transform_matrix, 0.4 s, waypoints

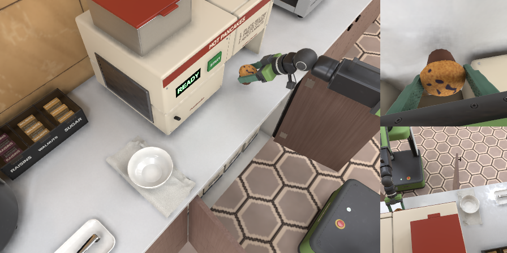R 872 85 78, 71 6 -70, -9 100 0, 74. Camera 503 858 953, 36 -42 -84, -75 -66 1
matrix: -0.696 -0.092 0.712 0.872 -0.067 0.996 0.063 0.085 -0.715 -0.004 -0.699 0.078; gripper: 0.074

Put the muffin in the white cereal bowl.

matrix: -0.628 -0.200 0.752 0.838 -0.130 0.980 0.153 0.191 -0.767 -0.002 -0.641 0.092; gripper: 0.072
